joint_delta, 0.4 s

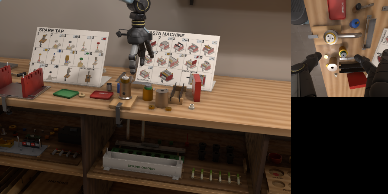R joints 26 45 -17 80 16 56 -43, 699 -472 174, 4 -1 -100, 100 -7 4, 103, tips 0 -69 176, 30 125 157, 0 58 178, -30 125 157. Torso joints 557. Camera -794 -851 600, 91 21 -35, 23 -97 3

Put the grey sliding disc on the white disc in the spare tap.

R535563518412499520459470t500514500i500500500m500481500r500500500
